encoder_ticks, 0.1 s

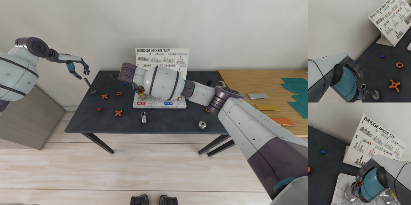R joints 89 15 -77 99 28 -103 91, 721 107 893, 0 0 -100, 94 -33 0, 18, tips 36 41 151, 33 77 153, 9 82 153. L joints 65 59 -24 88 71 -71 -10, 784 503 975, 0 0 -100, -93 36 0, 34, tips 21 -31 153, 34 -85 155, 9 -85 154. Torso joints 457. Base. Head 1 52. Camera 203 2 1408, 62 1 -78, 2 -100 0
3059,2215,1177,3179,2361,874,3085,18,36,41,151,33,77,153,9,82,153,2790,2714,1775,3047,2853,1238,1929,34,21,-31,153,34,-85,155,9,-85,154,457,0,0,2048,2059,2635

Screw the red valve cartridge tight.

3059,2216,1177,3179,2362,872,3084,30,29,31,152,33,86,154,9,90,154,2790,2714,1775,3047,2853,1238,1929,34,22,-31,153,33,-85,155,9,-85,154,457,0,0,2048,2059,2635
